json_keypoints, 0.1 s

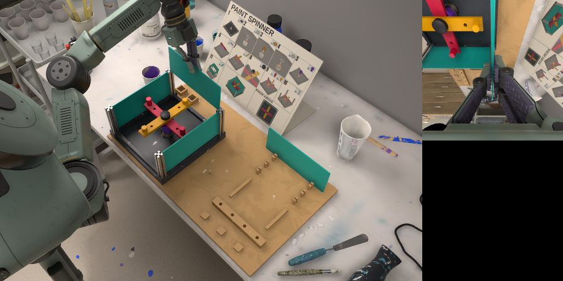R 722 185 254, 3 -43 -90, 100 8 0, 2. Camera 146 -634 1195, 37 48 -80, 78 -62 -1
{"arm": {"points": [718.4, 236.6, 362.7, 711.3, 184.4, 254.3, 733.4, 186.2, 254.3]}}

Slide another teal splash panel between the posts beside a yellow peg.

{"arm": {"points": [718.8, 241.1, 355.2, 713.0, 187.0, 247.8, 732.9, 188.6, 247.7]}}
